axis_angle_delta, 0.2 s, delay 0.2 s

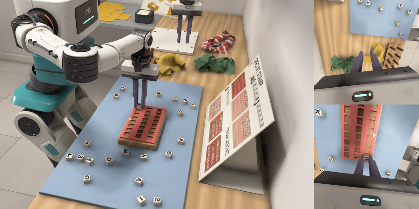R 390 -136 61, 0 -1 -100, -100 2 0, 17. L 502 226 202, 0 0 -100, -97 -23 0, 27. Base. Camera 602 -1035 664, -13 83 -55, 98 19 5

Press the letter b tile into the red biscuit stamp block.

right position: 0.0 0.0 -0.7; gripper: 0.0
left position: 0.0 0.0 0.0
base: 0.0 0.0 0.0
